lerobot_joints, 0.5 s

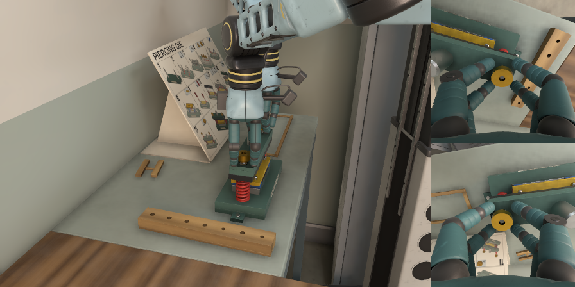R joints 81 7 -112 108 -106 71 -141, 291 40 943, 0 0 -100, 40 92 0, 21, tips 18 -19 131, 19 19 131, -19 19 131, -19 -19 131. L joints 73 61 -105 126 -115 72 160, 338 203 942, 0 0 -100, 1 100 0, 22, tips 19 19 131, 19 -19 131, -19 -19 131, -19 19 131. Torso joints 834. Base. Camera 376 906 1273, 2 -92 -40, -100 -2 -1
{"right_j1.pos": 81.2, "right_j2.pos": 6.8, "right_j3.pos": -112.2, "right_j4.pos": 108.3, "right_j5.pos": -106.4, "right_j6.pos": 71.2, "right_j7.pos": -140.8, "right_grip.pos": 19, "right_thumb_x.pos": 18.4, "right_thumb_y.pos": -18.6, "right_thumb_z.pos": 130.9, "right_index_x.pos": 18.6, "right_index_y.pos": 18.8, "right_index_z.pos": 130.9, "right_middle_x.pos": -18.6, "right_middle_y.pos": 18.8, "right_middle_z.pos": 131.3, "right_ring_x.pos": -18.6, "right_ring_y.pos": -18.8, "right_ring_z.pos": 131.1, "left_j1.pos": 73.4, "left_j2.pos": 60.9, "left_j3.pos": -105.3, "left_j4.pos": 126.4, "left_j5.pos": -115.1, "left_j6.pos": 71.8, "left_j7.pos": 160.2, "left_grip.pos": 19, "left_thumb_x.pos": 18.6, "left_thumb_y.pos": 19.1, "left_thumb_z.pos": 131.1, "left_index_x.pos": 18.6, "left_index_y.pos": -18.8, "left_index_z.pos": 131.0, "left_middle_x.pos": -18.6, "left_middle_y.pos": -19.4, "left_middle_z.pos": 131.0, "left_ring_x.pos": -18.6, "left_ring_y.pos": 18.6, "left_ring_z.pos": 131.0, "t1.pos": 834.2, "forward.pos": 0.0, "left.pos": 0.0, "turn_left.pos": 0.0}

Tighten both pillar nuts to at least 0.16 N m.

{"right_j1.pos": 81.3, "right_j2.pos": 7.0, "right_j3.pos": -112.2, "right_j4.pos": 108.5, "right_j5.pos": -106.5, "right_j6.pos": 71.2, "right_j7.pos": -140.7, "right_grip.pos": 10, "right_thumb_x.pos": 18.4, "right_thumb_y.pos": -13.6, "right_thumb_z.pos": 130.9, "right_index_x.pos": 18.6, "right_index_y.pos": 13.8, "right_index_z.pos": 130.9, "right_middle_x.pos": -18.6, "right_middle_y.pos": 13.8, "right_middle_z.pos": 131.2, "right_ring_x.pos": -18.6, "right_ring_y.pos": -13.8, "right_ring_z.pos": 131.1, "left_j1.pos": 73.4, "left_j2.pos": 60.6, "left_j3.pos": -105.2, "left_j4.pos": 126.4, "left_j5.pos": -115.1, "left_j6.pos": 71.9, "left_j7.pos": 160.4, "left_grip.pos": 11, "left_thumb_x.pos": 18.6, "left_thumb_y.pos": 14.1, "left_thumb_z.pos": 131.1, "left_index_x.pos": 18.6, "left_index_y.pos": -13.8, "left_index_z.pos": 131.0, "left_middle_x.pos": -18.6, "left_middle_y.pos": -14.4, "left_middle_z.pos": 131.0, "left_ring_x.pos": -18.6, "left_ring_y.pos": 13.6, "left_ring_z.pos": 131.0, "t1.pos": 834.2, "forward.pos": 0.0, "left.pos": 0.2, "turn_left.pos": 0.0}
